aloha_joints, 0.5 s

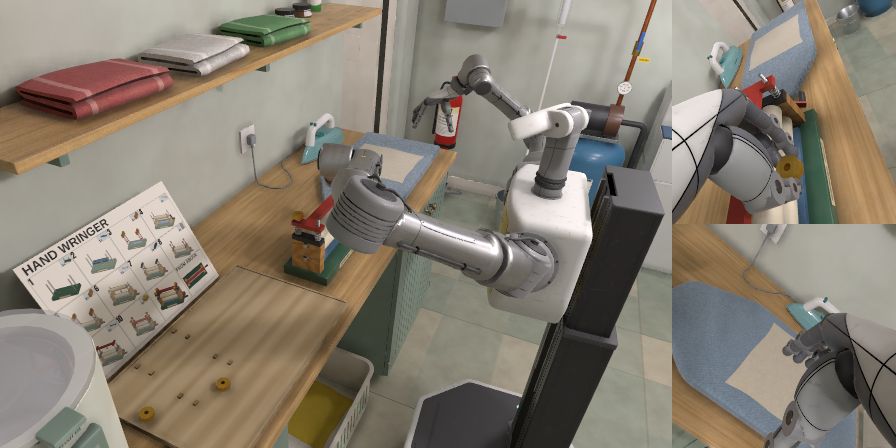R joints -15 83 55 127 91 -94 29, 412 -534 1106, 0 0 -100, 100 0 0, 104, tips 9 -10 133, 25 112 135, 7 113 135, -11 113 131. L joints 113 64 -92 125 114 -40 2, 524 39 1050, -1 0 -100, -24 97 1, 19, tips 15 -31 134, 26 -67 136, 6 -67 136, -11 -47 60. Torso joints 623. Base. Camera 164 1111 1747, 28 -79 -54, -93 -35 3
[1.968, 1.122, -1.607, 2.178, 1.988, -0.692, 0.036, 0.19, 0.015, -0.031, 0.134, 0.026, -0.067, 0.136, 0.006, -0.067, 0.136, -0.011, -0.047, 0.060, -0.260, 1.447, 0.962, 2.223, 1.594, -1.642, 0.501, 1.00, 0.009, -0.010, 0.133, 0.025, 0.112, 0.135, 0.007, 0.113, 0.135, -0.011, 0.113, 0.131, 0.623, 0.000, 0.000, 0.000]

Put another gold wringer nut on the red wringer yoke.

[2.110, 0.825, -1.649, 1.998, 1.851, -0.651, 0.425, 0.04, 0.017, -0.050, 0.129, 0.024, -0.057, 0.133, 0.006, -0.058, 0.131, -0.011, -0.046, 0.061, -0.260, 1.446, 0.963, 2.225, 1.594, -1.642, 0.502, 1.00, 0.009, -0.010, 0.133, 0.025, 0.112, 0.135, 0.007, 0.113, 0.135, -0.011, 0.113, 0.131, 0.624, 0.000, 0.000, 0.000]
